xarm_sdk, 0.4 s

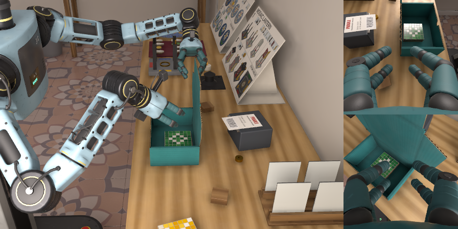R 515 -119 192, 55 48 -68, 64 -77 -2, 36, tips 19 -25 131, 19 27 131, -19 27 131, -19 -28 131. L 598 194 168, 0 -78 -63, -100 0 0, 29, tips 19 23 131, 19 -23 131, -19 -23 131, -19 23 131. Base. Camera 496 -1034 766, 2 85 -53, 100 -3 -1
right.set_servo_cartesian([515.2, -118.5, 192.0, -178.0, -47.2, 38.4])
right.set_gripper_position(276)
right.move_thumb(18.6, -25.5, 131.3)
right.move_index(18.6, 27.0, 131.2)
right.move_middle(-18.6, 27.0, 131.2)
right.move_ring(-18.6, -27.6, 131.3)
left.set_servo_cartesian([597.8, 193.8, 168.4, -180.0, -51.2, -90.1])
left.set_gripper_position(224)
left.move_thumb(18.6, 23.0, 131.0)
left.move_index(18.6, -22.7, 130.9)
left.move_middle(-18.6, -22.7, 130.9)
left.move_ring(-18.6, 22.8, 130.9)
base.move(0.0, 0.0, 0.0)

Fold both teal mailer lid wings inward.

right.set_servo_cartesian([534.9, -185.3, 208.7, -177.7, -49.0, 58.5])
right.set_gripper_position(188)
right.move_thumb(18.6, -23.3, 131.1)
right.move_index(18.6, 23.0, 131.1)
right.move_middle(-18.6, 23.1, 131.1)
right.move_ring(-18.6, -22.7, 131.2)
left.set_servo_cartesian([597.9, 193.6, 168.4, -180.0, -51.1, -90.1])
left.move_thumb(18.6, 22.8, 131.1)
left.move_index(18.6, -23.0, 131.0)
left.move_middle(-18.6, -23.1, 131.0)
left.move_ring(-18.6, 23.2, 131.0)
base.move(-0.2, 0.0, 0.0)
